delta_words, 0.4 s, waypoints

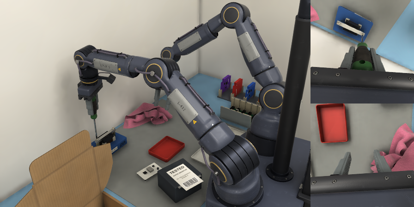R -10 805 1318, -21 94 -27, -79 0 61, 50. L -275 714 1161, -4 100 3, -31 2 -95, 32. Base. Camera 939, -2 52 86, 100 5 0

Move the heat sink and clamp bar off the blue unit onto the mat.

R right 0 L right 1 up 1 near 1 tipnear 2 cw 52 tipleft 1 close 32 B500500500
